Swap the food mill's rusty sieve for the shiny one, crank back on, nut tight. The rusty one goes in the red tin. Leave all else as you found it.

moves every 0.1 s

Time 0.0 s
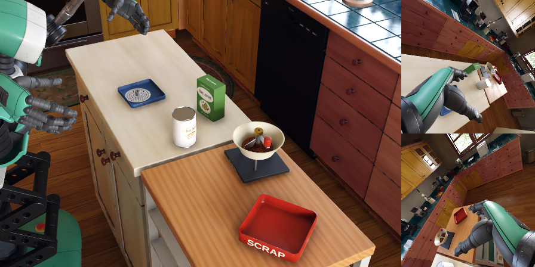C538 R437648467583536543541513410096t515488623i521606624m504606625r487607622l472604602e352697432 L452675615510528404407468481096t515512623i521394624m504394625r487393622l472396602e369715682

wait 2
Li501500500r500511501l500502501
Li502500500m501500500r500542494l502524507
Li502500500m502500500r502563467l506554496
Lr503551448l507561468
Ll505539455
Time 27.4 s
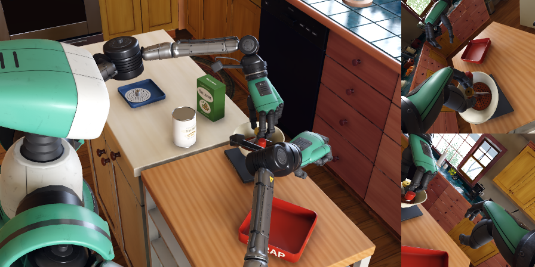C538 R570691466538588528560453565044t515517624i524576625m506576625r490540566l479539560e518688356 L546704516500600500469500595028t515475625i523432625m507432625r490459565l479461559e460667541

L500499499500557501500i500505500
L500498499500539501500t500495500i500505500m500505500
L500498499501517501500t500499500i500500499m499500500
Lt500490498i500503499m499503499r500500498l500499498
L499500501501499500500t501479493i499507498m499507497r500500497l500500497
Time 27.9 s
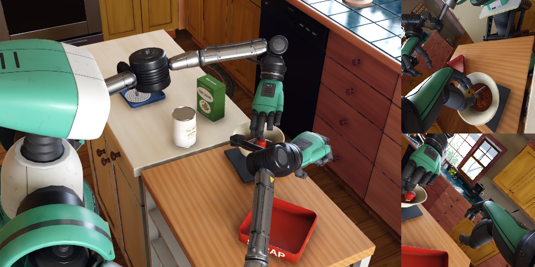C538 R570691466538588528560453565044t515517624i524576625m506576625r490540566l479539560e518688356 L546704515500600499525501597020t516471625i523437625m506436625r490459566l479461560e476667526

L500501500501481499500t502471488i498512496m500512494r500500497l501500497e480499523
L500501500501459499500m500511495r500500497l501500497
L499501500501446499500t502473489i498511496m500512495r500500497
L500501500500442499500r500500497l501500498e448501538
L500501500500443498500r500500497l500500498
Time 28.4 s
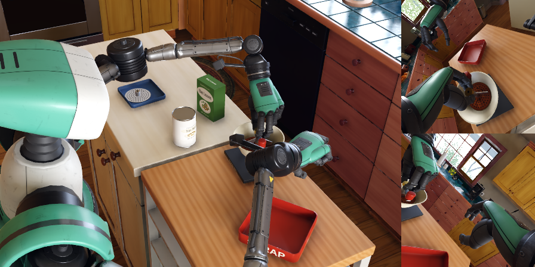C538 R570691466538588528560453565044t515517624i524576625m506576625r490540566l479539560e518688356 L546704516499600501458499591014t517468624i523439624m507438624r490460561l479461555e458667543

L500501500500444498500t501476491i499510497m499511496l500500498
L500501500499447498500t500478492i499509497r500499497l500500498e468490514
L500500500499449499500t500479492m499510496l500499498
L500500500500450499500t501480493i499508498
L500500500500449499500t501482494i499507498m500510496r499499498
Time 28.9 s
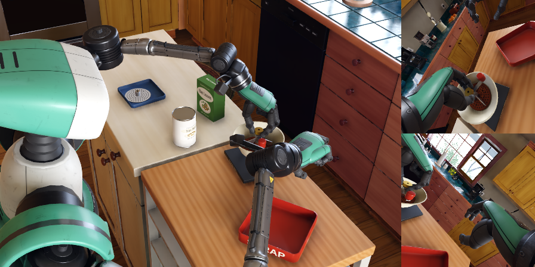C538 R570691465538588528560453565044t515517624i524576625m506576625r490540566l479539560e518688356 L546705515500600500402500518014t515467624i523439624m506437625r490459558l479460552e444662549

L500500501500449500500t501483494l500499499e512490494
L500500501500446500500t501484495
L500500501501443500500m500509497r500498499l500499499e531485483
L500500501501442500500
L500500502501442500500
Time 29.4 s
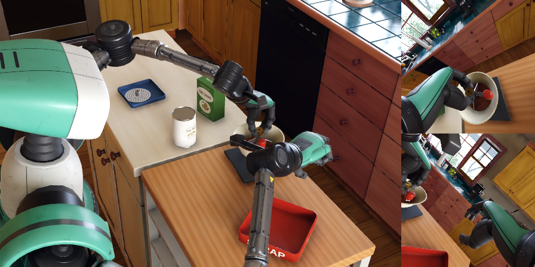C538 R570691465538588528560453565044t515517624i524576625m506576625r490540566l479539560e518688356 L546705516501600499430500429015t516468624i524439625m507437625r490457556l478459551e455657543

L500500502501441501500t501484495i499506498e544495467
L500500502501446501500t500489497i499504499m499506498
L499500502501467500500t500496499i500501500m500501500
L499499502500487500500t499500500i500499500m500499500
Lt500501500i500498500m500498500
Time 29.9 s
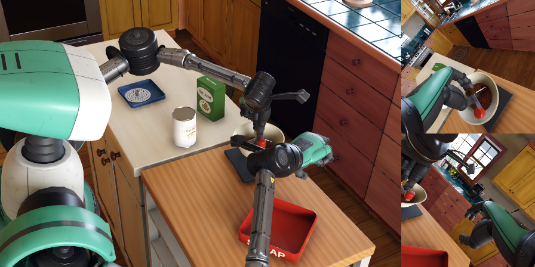C538 R570691465538588529560453565044t515517624i524576625m506576625r490540566l479539560e518688356 L546705516500600500494500400017t516470625i524439625m507437625r490457556l478458551e470656531

L499500501500505500500i500497500m500497500
L500500500500524500500t499501499i500497500m500496500
L500499500500542500500t499503499i500496500m500496500e471498525
L499499500500552500500
L498499500500554500500
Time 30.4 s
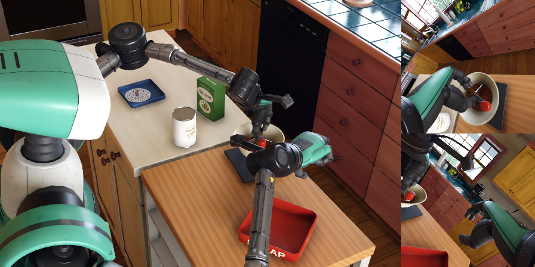C538 R570691466538588529560453565044t515517624i524576625m506576625r490540566l479539560e518688356 L546705516500600500449500414026t516474624i524434625m506432625r490457556l478458551e460656539

L498499499500555500500t499501500r500501502l500501501e461507525
L500498499500555500500i500499500r500502506l501502505
L500499499500554500500r500501504l500501504
L500499500499553500500i500498501r500502506l501502504
L500498500499553499500r500501505l501501504
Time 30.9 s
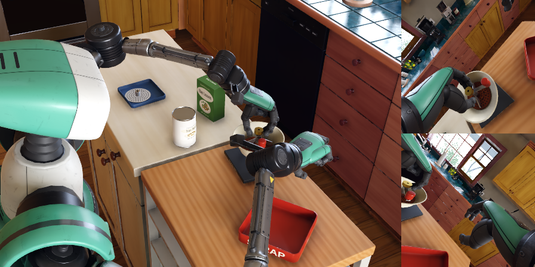C538 R570691466538588529560453565044t515517624i524576625m506576625r490540566l479539560e518688356 L546705516498600500400498493028t515475624i524432625m506432625r490459561l478460555e445661549

L501498500499552499500
L501499501500551499500l500499503e507509498
L501499501500551499500r500500501l500500501
L501499500499551500500l500500501
L501499499499552501500e538505480
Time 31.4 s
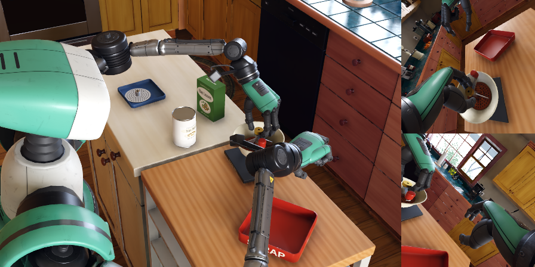C538 R570691466538588528560453565044t515517624i524576625m506576625r490540566l479539560e518688356 L546704516499600501434499575029t515475624i524431626m506432625r490459565l479461559e451666546

L500500499500553501500
L500499499500554500500i500503500m500502501
L500500500500553500500t500497501i500506500m500504501
L501499500500551501500i500506500m500505500
L500499500501534501500t500496500i500505499m500505499
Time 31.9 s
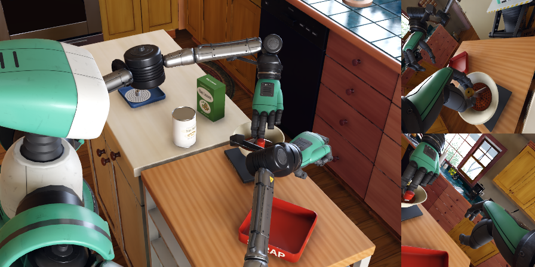C538 R570691466538588528560453565044t515517624i524576625m506576625r490540566l479539560e518688356 L546704516500600499523501597023t515473625i524436626m506435626r490459566l479461559e475666527

Lt500495500i500502500
R499499500 L499499501502503500500t500492498i499504499m500503499
Lt501482494i499508497m499507497r500500498l500499498
Lt502474490i498513495m499512495r500500497l501500497
Lt502479493i498510497m499510496l501499497
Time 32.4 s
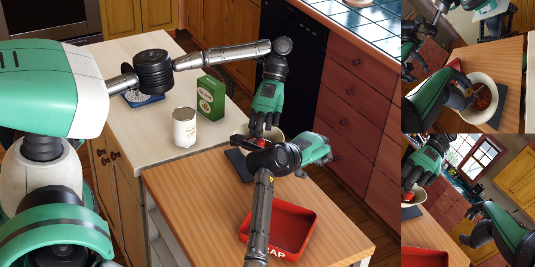C538 R570691466538588528560453565044t515517624i524576625m506576625r490540566l479539560e518688356 L546704516500600500535500594015t516469624i524440625m506438625r490459564l479461558e479665522

Lt501486496i499506498m500507497r500500497l501499497
Lt501487496r500500497
L500500500500490500500t501488497m500505498l500500498
L500501500500470499500t500489497i499505499r500500497l500500498e471502537
L500501500500453499500t500490497i499504499m500504498l500500498
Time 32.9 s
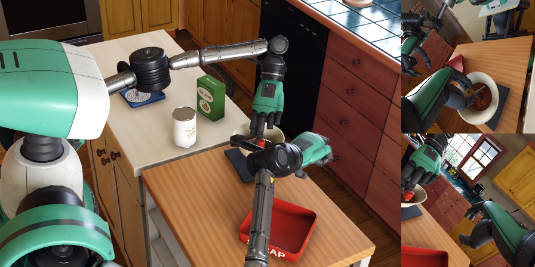C538 R570691465538588529560453565044t515517624i524576625m506576625r490540566l479539560e518688356 L546704515500600501517499598016t516470624i524440625m506439625r490459560l479460554e474666529

L499502500499446499500r500499497l500499498
L500502501499444498500t500489497i499505498m500505498l500499498e447500540
L500501500500443498500t501487496i499506498m500507498
L500501500500444499500t502482494i498508497m500509496r499499499l500499499
L500501501499446499500t502481494i498508497
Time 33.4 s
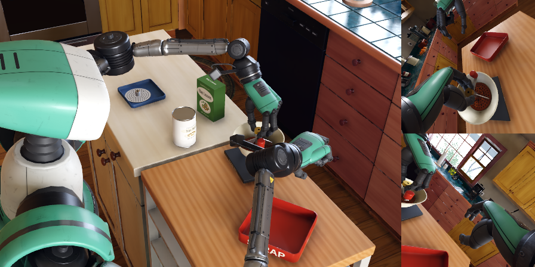C538 R570691465538588529560453565044t515517624i524576625m506576625r490540566l479539560e518688356 L546704515499600501427499569015t515469624i524440625m506438625r490458557l478459551e450665547

L499501501499449498500r500499499e476489509
L499500500500450498500m499510496r500499499
L500500500500451499500i498509497
L500500501500449500500
L500500501500446500500e521487489
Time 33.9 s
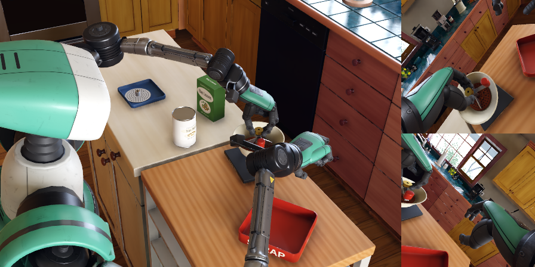C538 R570691465538588528560453565044t515517624i524576625m506576625r490540566l479539560e518688356 L546705515500600500401500485015t515468624i523439625m506438625r490457556l478458551e445660549

L500500501500443500500
L499500501500443500500e537488478
L500500502500443500500
L500500502501444500500e541492469
L499500502501444500500
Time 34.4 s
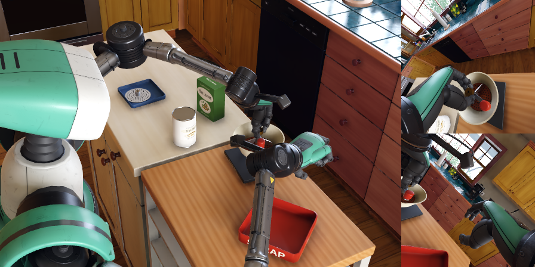C538 R570691465538588528560453564044t515517624i524576625m506576625r490540566l479539560e518688356 L546705516500600499461499408015t516469624i523440625m506439624r490457556l478458551e463655537

L499500502501445500500t501485495i499507498m500507497e535490463
L499500502500461500500t500494498i500503499m500503499e524488471
L499499501500482500500t499500500i500499500m500499500
Lt500501500i500498500e501494496
L499500501500501500500i500498500m500498500
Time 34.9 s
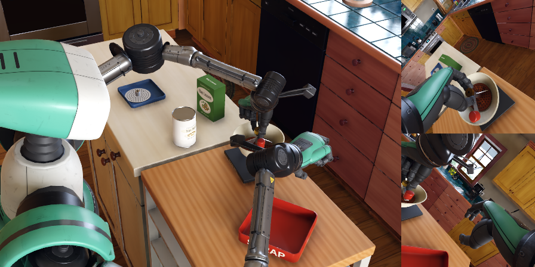C538 R570691466538588528560453565044t515517624i524576625m506576625r490540566l479539560e518688356 L546705516500600500516500401019t516472624i523439625m506438624r490457556l478458551e473651526

L499500501500519500500t500501500i500497500m500497500e489491510
L499500500500540500500t500502499i500496500m500495500
L499499500500553500500t500503499
L498499499500557501500m500498500
L499498498500557500500t500501500i500498500r500501501l500501501
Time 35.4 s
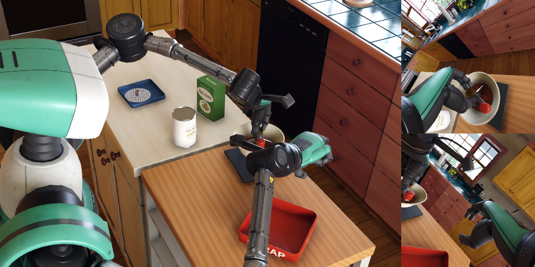C538 R570691466538588529560453565044t515517624i524576625m506576625r490540566l479539560e518688356 L546705516499600500451500413026t516475623i523434625m506433624r490457556l478458551e460649537

L500499498500557500500t500500501m500499501r500503503l500500503
L500499499500557500500i500498501r500502506l500501504e463513524
L499499499499557500500t499500501l501503504
L499498500499555500500m500499500r500500503l501502505
L500500500499551499500r500500502
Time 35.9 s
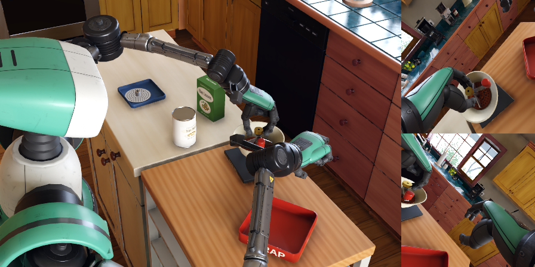C538 R570691465538588529560453565044t515517624i524576625m506576625r490540566l479539560e518687356 L546705516498600501400498494029t515475625i523432626m506432625r490460562l478461556e444656548

L502499500499549499500r500500502
L502499500499549500500i500499500r500500502l500500502
L501499500500550500500r500500502
L500500500500553500500r500500502
L500500500499555500500
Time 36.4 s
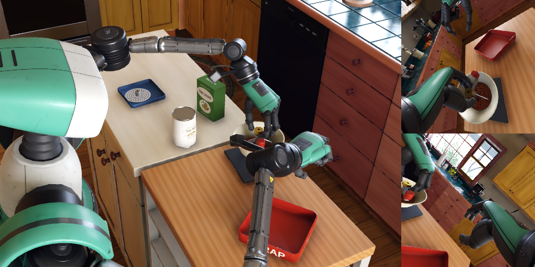C538 R570691466538588528560453565044t515517624i524576625m506576625r490540566l479539560e518687356 L546704516499600501434499575029t515475625i523431626m506431625r490460565l478461560e451663546

L501499500499556501500
L501499500500557501500t500495500i500505500m500504500e552500462
L500500499501557501500t500493500i500506500m500505500
L500499499501550501500i500506500m500505500
L500498499501530501500t500495499i500505499m500505500
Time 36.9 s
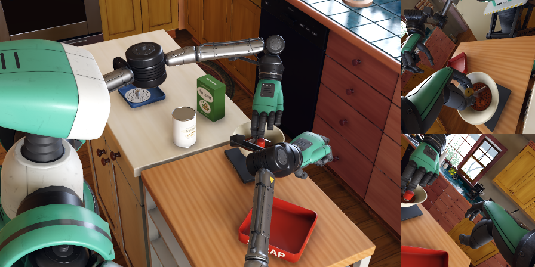C538 R571691466538588528560453565044t515517624i524576625m506576625r490540566l479539560e518688356 L546704515500600499526501597020t515470625i523436626m506436625r490460566l478461560e476664526

Lt501492498i500504499m500503499l501500499
Lt502481494i499508497m499506497r500500497l501500497
L499499501501493500500t503474490i498511496m499509495
L499500500501474500500t503476491r500500497
L499501500500456499500t503476491i498512496m500510496r500500497l501500497e458501548
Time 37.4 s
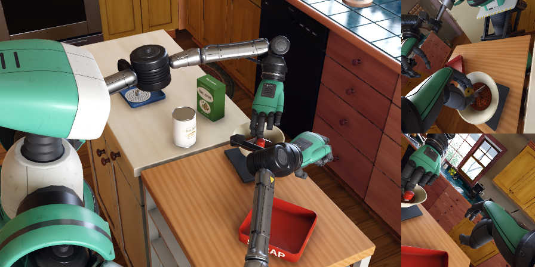C538 R571691465538588528560453565044t515517624i524576625m506576625r490540566l479539560e518688356 L546704516500600501521499598014t515468624i523439625m505438624r490460563l479461557e474665528

L498501500500447498500t502476491
L499500500500444498500r500500497
L500500500499443498500t507477491r500499497l500500498e451495532
L502500500499444498500t512479493i498508497m500510496l500500498
L501500501499446498500t516482495i498506498m499508497r500499498
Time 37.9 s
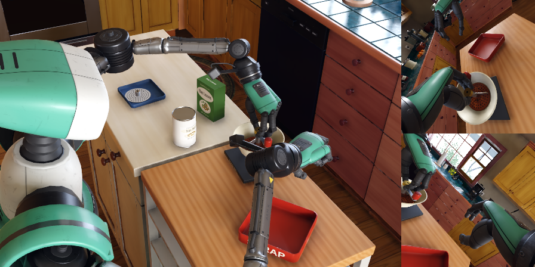C538 R570691465538588528560453565044t515517624i524576625m506576625r490540566l479539560e518688356 L546705515499600500431499572012t503466622i524443624m507437624r490459559l479461553e450663547

L501499502500449499500t520485496i499503499m499507498r500499498l500499498
L502499503500450499500t520486497i499500500e486483503
L503499503501450499500t516488497i500499500m499511496
L503499503501448499500t516489497m499512495r499499499l500499499
L503499505501445499500t510491497i500497501m499510496
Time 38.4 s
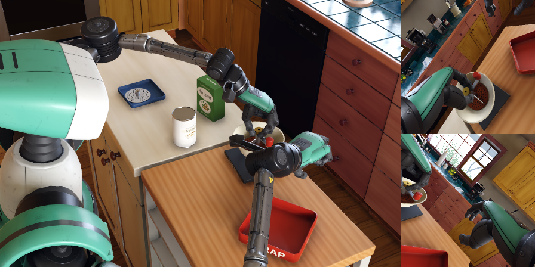C538 R570690465538588529560453564044t515517624i524576625m506576625r490540566l479539560e518688356 L545705514499600499400499491008t517463623i523447623m507433626r490458557l479460551e444656548

L502498507501443499500t504492497m498516493r499499499l500499500e525485485
L501498509502442499500t501490497i500497501m498519492e534485479
L499499508502441500500t497488495i499505498m498513495r500499500e540488473
L497498507502441500500t495487495m499511496e541491469
L496499507502442501500i499503499e540495466
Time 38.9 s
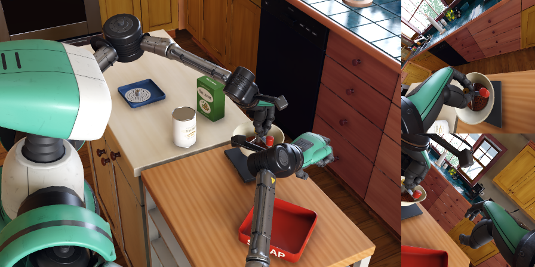C538 R571691465538588528560453564044t515517624i524576625m506576625r490540566l479539560e518688356 L548705515501600498454499411005t519459622i523446623m507433626r490457556l478459551e462650537

L495499506501442501500t498489496i500501500e539499464
L494496503501454501500t500493498m498514495e529496469
L494492500501476501500t499497499m498512496e514494482
L494491500501492501500t499501500i500499500m498509496r500499498l500499499e504494493
L495492500t498507502i501495502m498506498r500500499e500496497
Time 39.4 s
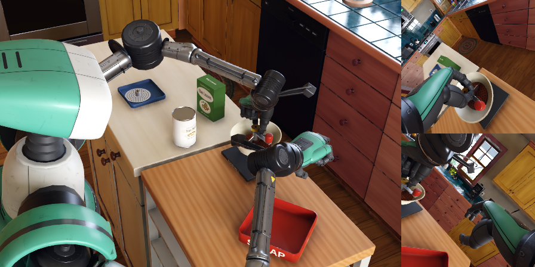C538 R571691466538588528560453565044t515517624i524576625m506576625r490540566l479539560e518688356 L547704516501600499514499401005t517459622i523446623m508432627r490457556l478458551e472648526

L496494499i501494502m498505498r500501502l501501502e502497497
Lt498502501i500498501m500503499r500502505l501502504
Lt499504501i500498500m500502500r500502507l501502506
hold
hold
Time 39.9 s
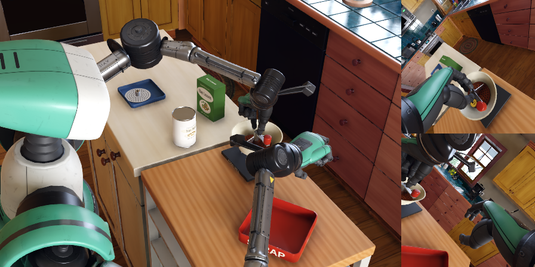C538 R570691466538588528560453565044t515517624i524576625m506576625r490540566l479539560e518688356 L546703516500600500514500401011t515466624i524440625m506439625r490459562l479460556e472648525

Lr500500502l500500502
Lr500500502
Lr500500502l500500502
R500499500 L500499500r500500502
R499492500e497501503 L500492500e500508503
R498482500e493501508 L499482499l501501501e500514505
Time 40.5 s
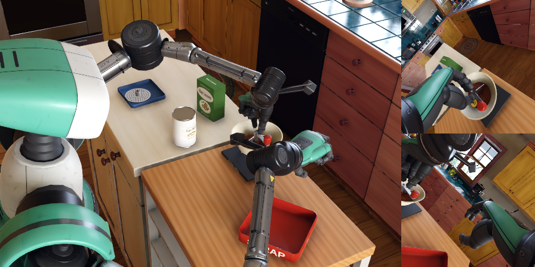C538 R570688465538588529560453564044t515517624i524576625m506576625r490540566l479539560e518688356 L546700516500600500514500401012t515467624i524440625m506440625r490459566l478460559e473649526

R498473500500500499500e490497511 L498475500500500499500e499512502
R498472500e489494513 L498473500e499501498
R500473500e489491512 L499473500e498490494
R501476500e489490511 L501476500e498483493
R501481500e489491510 L501481500e498483493
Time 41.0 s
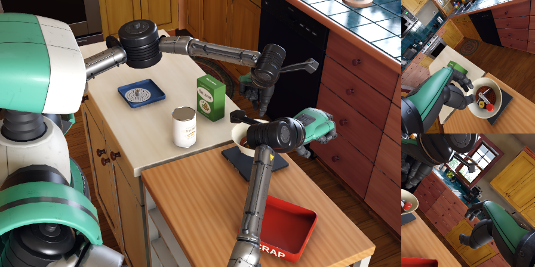C538 R570674465538588529560453565044t515517624i524576625m506576625r490540566l479539560e513684363 L546687516501600500514500401012t515467624i524440625m506440625r490459566l479461560e472647525

R501489500e488494509 L501489500e499485493
R501497501e490502508 L501497500500500501500
Re495504505 L500501500
hold
hold
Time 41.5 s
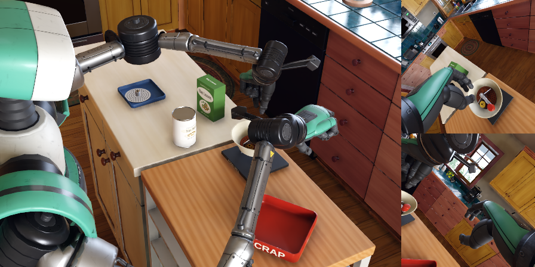C538 R570674466538588528560453565044t515517624i524576625m506576625r490540566l479539560e509684366 L546686516499600500514500401012t515467624i524440625m506440625r490459566l479461560e471644523

R500498500
hold
Lt500506501i500492502m500504497
L500499500t500520503i499477504m499514484
Lt500534501i495468501m499519465
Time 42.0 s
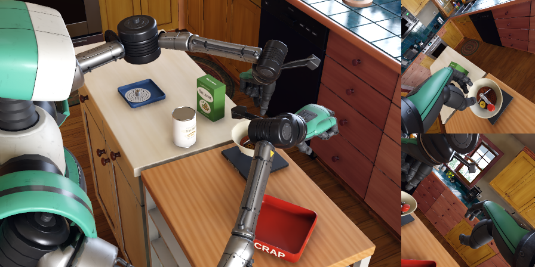C538 R570673466538588528560453565044t515517624i524576625m506576625r490540566l479539560e509684366 L546685516500600500514500401027t515479627i523424629m506450614r490459566l479461560e471643523

Lt500537498i495466497m500511462
Lt501527496i495476495m501503471
Lt500514497i495487497m501500485
hold
Lm500499496
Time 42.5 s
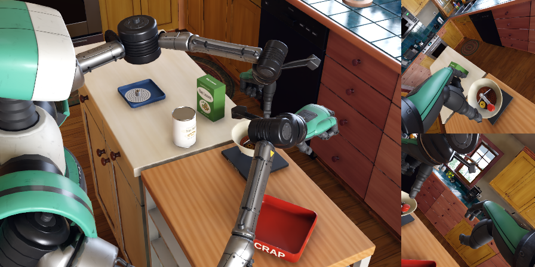C538 R570673466538588528560453565044t515517624i524576625m506576625r490540566l479539560e509684366 L546685516500600500514500401070t515512623i515395624m506458577r490459566l479461560e471643523

L500499500500505500500t500497501i499503501m500498497
L500499500500524500500t500491501i500507501e485489517
L499500500500543500500t500489501i500512501
L498500500500553501500t500488500i500512500
L498499500500555501500t500489500i500511500
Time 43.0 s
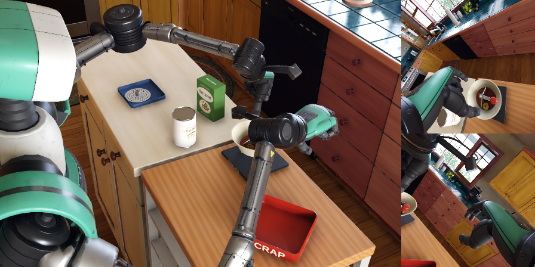C538 R570673466538588528560453565044t515517624i524576625m506576625r490540566l479539560e509684366 L546685516499600500455500411051t515498624i515410625m506456574r490459566l479461560e462641533

L499499499500555500500t500488500i500512500
L499500499500555500500t500487500i500512500
L499500499500555500500t500488500i500512500
R499500501 L500499500500555500500t500490500i500505500
R497502505499500502500 L500500501499554500500t500498500i500505500
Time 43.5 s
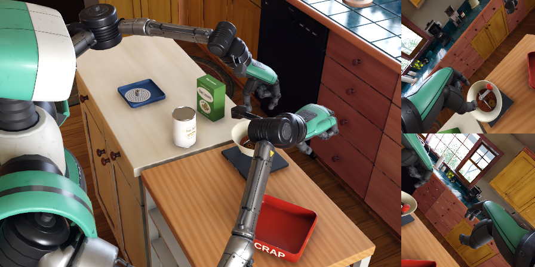C538 R570673466538588528560453565044t515517624i524576625m506576625r490540566l479539560e509684366 L546685516500600502401500489026t515481625i515425626m506456574r490459566l479461560e445646545

R495506512497499504500 L500500502499550500500t500498500e490507505
R490512524495499506500 L498500506499533500500t500501500i500501500
R486518534493500509500 L495501512499517500500t501492499i501508499m500500499r500500499l500500499
R482520541492500511500 L489503521499511500500t500498500i500501500m500500501r500501500l500499500
R480522545491500512500 L484504529500513500500t500494499i500506499m500500499l500500499
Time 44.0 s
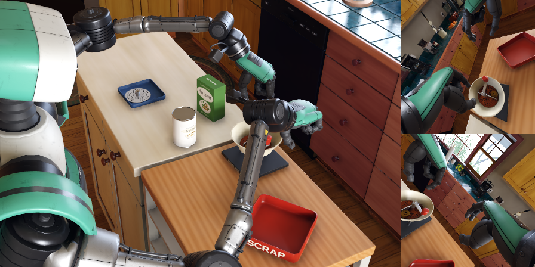C538 R563682481524595518566471570044t515517624i524576625m506576625r490540566l479539560e510681379 L543686522501600501407500536020t515478624i516430625m506456574r490460566l479461559e440649547

R480523547490500513500 L481505535500515501500t499501500i499497500m500500501r500500501l500500501
R480523547490500512500 L480505537500516501500t500501500
R481522544492500512500e493478545 L481505536500516501500
R483520539493500511500e494471538 L483504532500515500500
R489514527495500508500e496472527 L487503524500511500500
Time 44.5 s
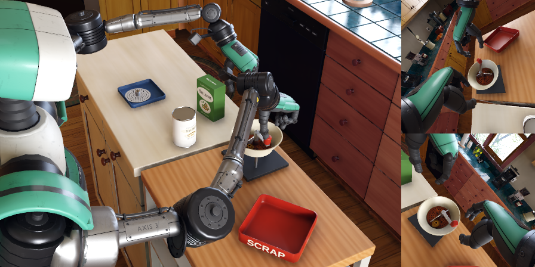C538 R552694503502600502569497573044t515517624i524576625m506576625r490540566l479539560e507671404 L533689540501600500420501560021t515478624i515428625m506456575r490460566l479461560e434652550

R493508517497500504500e496480517 L491502515500507500500
R497503507499500502500e498490508 L496501506
R499500502
hold
hold
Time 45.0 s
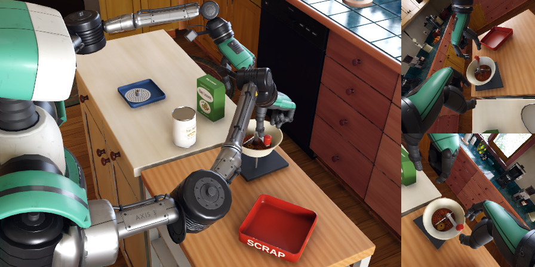C538 R550695506500600500569500573044t515517624i524576625m506576625r490540566l479539560e506665409 L532689542501600500423500563021t515478624i515428625m506456575r490460566l479461560e433652550

L500499500
hold
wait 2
R501505501
R502511502e500500500
R501517502e502499499
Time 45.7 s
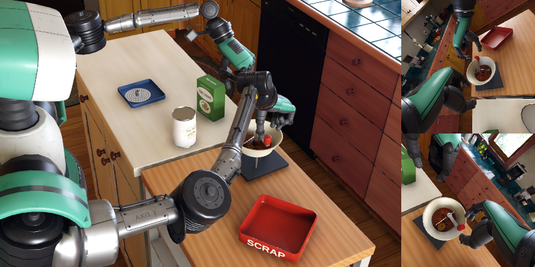C538 R551699507500600500569500573044t515517624i524576625m506576625r490540566l479539560e506666409 L532689542501600500422500563021t515478624i515428625m506456575r490460566l479461560e433652550

R501518501t500502500i500498500m500498500e502499497
R500516501t500505500i500496500m500496500e501500498
R500511500i500496500m500496500e501499498
Ri500496500m500496500
Rt500503500i500496500m500496500
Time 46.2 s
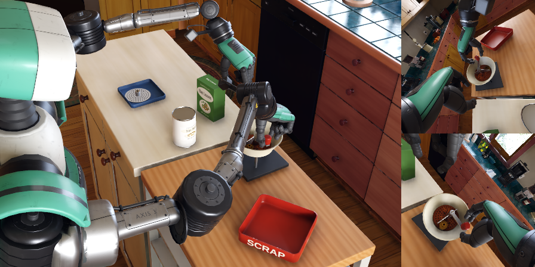C538 R551705507500600500569500573034t515522624i524571625m506571625r490540566l479539560e507665408 L532689542501600500422500563021t515478624i515428625m506456575r490460566l479461560e433652550

Ri500496500m500496500
R500500500t500503500i500496500m500496500
Rt500503500i500496500m500496500
Rt500503500i500496500m500496500
Rt500503500i500496500m500496500
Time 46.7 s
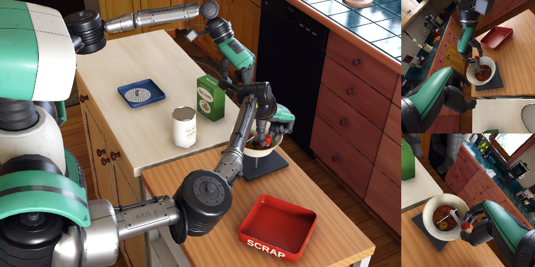C538 R551705507500600500569500573024t516526624i524565625m506565625r490540566l479539560e507665408 L532689542501600500422500563021t515478624i515428625m506456575r490460566l479461560e433652550

Rt500503500i500496500m500496500
Rt499503500i500496500m500496500
Rt499504500i500496500m500496500
Rt500504500i500496500m500496500
Rt500504500i500496500m500496500
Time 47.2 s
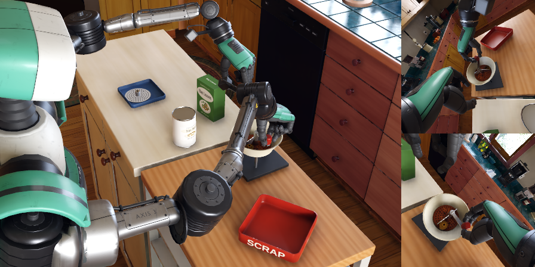C538 R551705507500600500569500573014t515530624i524560625m506559625r490540566l479539560e507665408 L532689542501600500422500563021t515478624i515428625m506456575r490460566l479461560e433652550

Rt500499500i500501500m500495500
Rt500502500i499499500m500499500
Rt501513497i499494498m500496498r500501498l500500498
Rt502523492i498489496m500493495r500500497l501500497
Rt502521493m500492496r500500497
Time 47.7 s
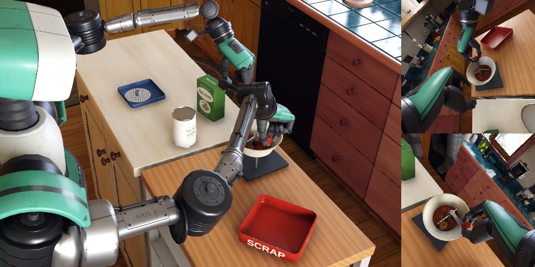C538 R551705507500600500569500573011t515532624i524559625m506558625r490540564l479539558e507665408 L532689542501600500422500563021t515478624i515428625m506456575r490460566l479461560e433652550

Rt502520493i498489496m500491496r500500497l501501497
Ri498488496r500500497
Rr500500497l500500498
Rr500500497l500500498
R499498500
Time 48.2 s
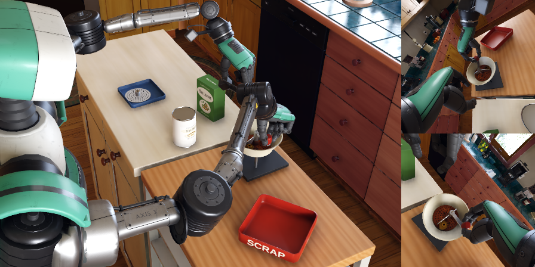C538 R551705507500600500569500573011t515532624i524559625m507557625r490540560l479540554e507665408 L532689542501600500422500563021t515478624i515428625m506456575r490460566l479461560e433652550

R499492500r500501497l500501498e502492499
R499485500e504485499
R500479500e504480499
R500476499t503520493m499490496r499501498l500501498e504479499
R500473499t503523492i497487495m499489495e503478500
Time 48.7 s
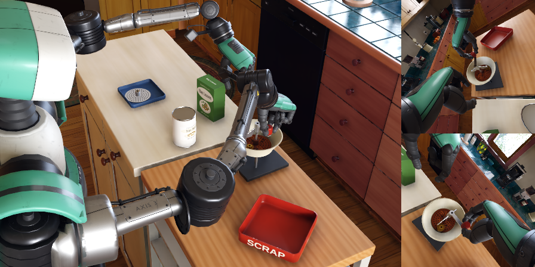C538 R551696507500600500569500573011t515532624i525559626m507557625r490541557l478541552e508658407 L532689542501600500422500563021t515478624i515428625m506456575r490460566l479461560e433652550

R500473499t504526490i497485495m499488494r500501499e502481499
R501474496t504528489i496485494m499487493r500502499e502487497
R503479488500500499500 L500500498
R506486474501500497500m498487493 L501500492502501499500
R510495460501500495500 L503502483505501497500
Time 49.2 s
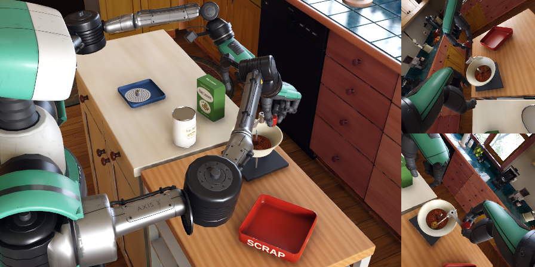C538 R553686500504600501569497573010t515532624i523559626m506557625r490543556l478541551e511652401 L532689541502600502423500564021t515478624i515428625m506456575r490460566l479461560e433652550

R512499450501500495500 L507503470508500493500
R512499446501500494500 L509504459511500490500e493497502
R512500445502500494500 L509505453513500489500
R513500446502500494500e503504443 L510507452513501488500
R513500446501500494500 L509512455511501489500
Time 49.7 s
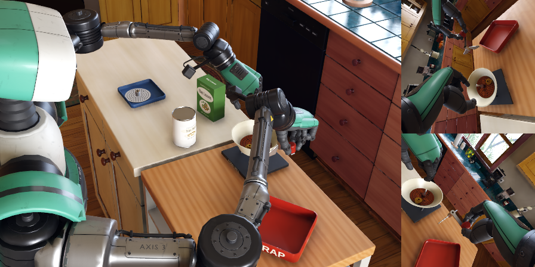C538 R561685472515599504568486572010t515533624i523559626m506556625r490543556l478541551e517657372 L538693520519595523423500564021t515478624i515428625m506456575r490460566l479461560e432651550

R513499446501500494500 L508518463509501491500
R513500447501500494500 L504525477506500495500
R514499447501500493500 L502528489503500497500
R513499447501500493500e484501453 L500523497
R513499447502500493500e480499453 L500515500
